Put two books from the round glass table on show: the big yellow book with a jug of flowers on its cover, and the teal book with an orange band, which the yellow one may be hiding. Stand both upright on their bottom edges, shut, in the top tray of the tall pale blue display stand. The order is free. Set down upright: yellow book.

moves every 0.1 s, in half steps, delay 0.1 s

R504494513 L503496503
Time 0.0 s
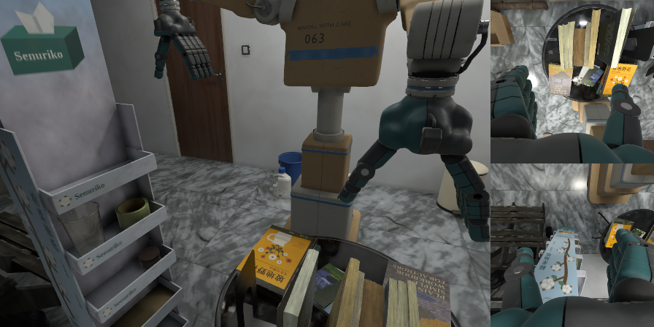C524 R442516492500600500590500456156t500404681i543593684m514593684r486593684l457593684e448440576 L566565351501600500410501543157t500597680i543407683m514407683r486407683l457407683e610517420

R503496512
R507500509497500497500
R507506504496498493500
R510512499492498488500
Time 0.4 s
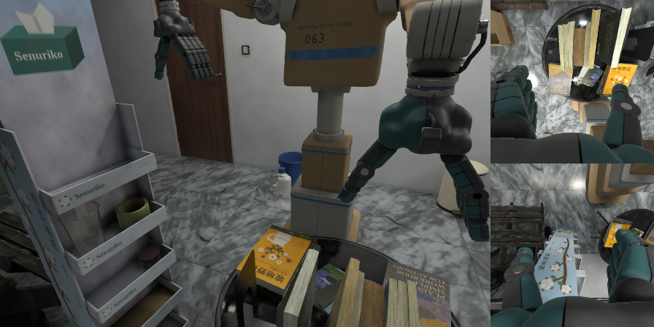C524 R443517491502600498590497457156t500404681i543593684m514593684r486593684l457593684e446444576 L566565351501600500410501543157t500597680i543407683m514407683r486407683l457407683e610517420

R514520492489498482500
R517524487488496479500
R522528481487494477500 L504498501
R526530480487496477500
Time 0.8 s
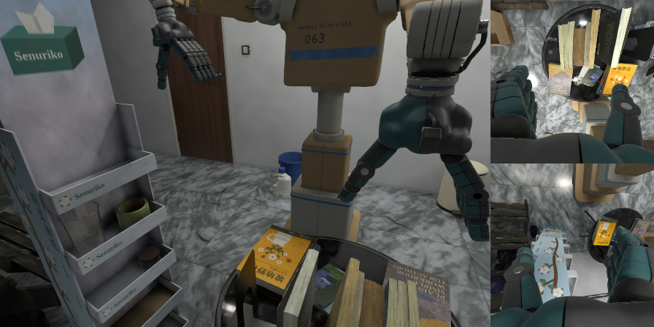C524 R446523487518598490590480461156t500404681i543593684m514593684r486593684l457593684e443459576 L566565351501600500410501543157t500597680i543407683m514407683r486407683l457407683e610517420

R529528477487496477500
R531524477488494479500
R529520479489494482500
R523514485492496488500
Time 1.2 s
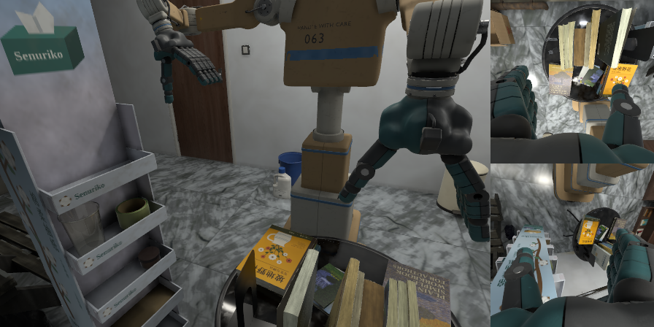C524 R451529481534592483586462467156t500404681i543593684m514593684r486593684l457593684e442476574 L566566351501600500410501543157t500597680i543407683m514407683r486407683l457407683e610517420

R514506492496498493500
hold
hold
hold
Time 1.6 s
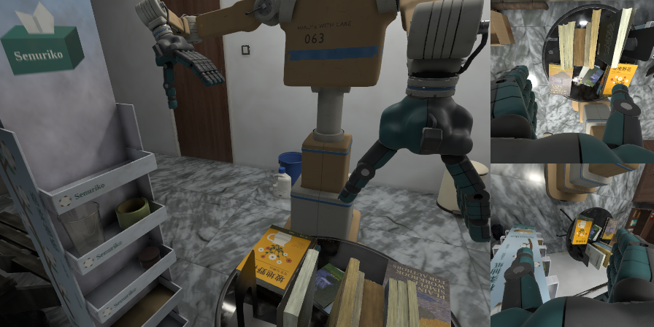C524 R453530479537591482585458469156t500404681i543593684m514593684r486593684l457593684e442481573 L567565351501600500410501543157t500597680i543407683m514407683r486407683l457407683e610517420

hold
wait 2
R504494505
R506492507
hold
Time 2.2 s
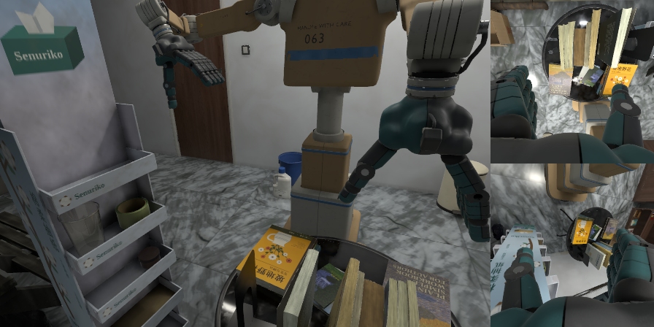C524 R453530479537591482585459468156t500404681i543593684m514593684r486593684l457593684e442480574 L566565351501600500410501543157t500597680i543407683m514407683r486407683l457407683e610517420

hold
R504496505
hold
R506502500497498497500t500503500i500496500m500496500r500496500l500496500 L498496507501500504500t500496500i500504500m500504500r500504500l500504500
R515520487492496486500t500509500i500491500m500491500r500491500l500491500 L485496521503502516500t500490500i500510500m500510500r500510500l500510500
